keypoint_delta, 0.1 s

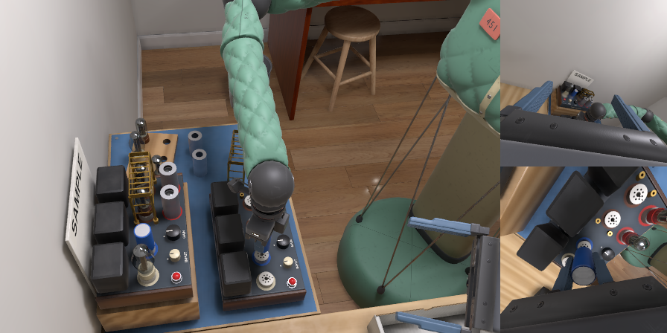R 70 920 527, 0 100 0, 41 0 91, 34. L 232 542 271, -96 12 26, 20 -40 89, 110. Base. Camera 1061, 3 78 62, 100 -4 0

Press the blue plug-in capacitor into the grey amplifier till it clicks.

R501507501503499508495499490 L500500500500500500500500500 B500500500
